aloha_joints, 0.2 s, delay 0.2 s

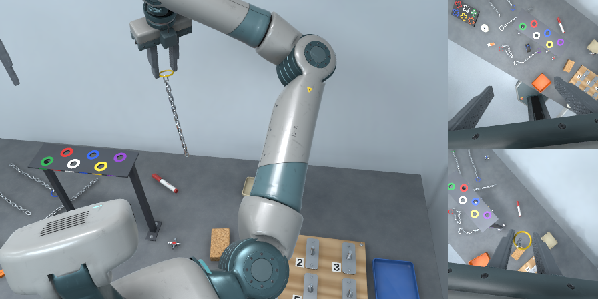R joints 124 48 -84 95 102 -106 48, 606 -316 631, 33 0 -94, 1 -100 0, 38. L joints 147 4 -130 50 -28 107 -145, 594 76 743, 0 0 -100, 0 -100 0, 128. Torso joints 763. Base. Camera -248 -67 1199, 65 -29 -70, -48 -87 -8
[2.565, 0.066, -2.272, 0.877, -0.496, 1.870, -2.535, 1.00, 2.171, 0.837, -1.470, 1.654, 1.773, -1.843, 0.838, 0.30, 0.763, 0.000, 0.000, 0.000]

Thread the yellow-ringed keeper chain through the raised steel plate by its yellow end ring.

[2.565, 0.065, -2.272, 0.874, -0.495, 1.873, -2.535, 1.00, 2.227, 0.595, -1.555, 1.402, 1.801, -1.782, 0.788, 0.00, 0.763, 0.000, 0.000, 0.000]
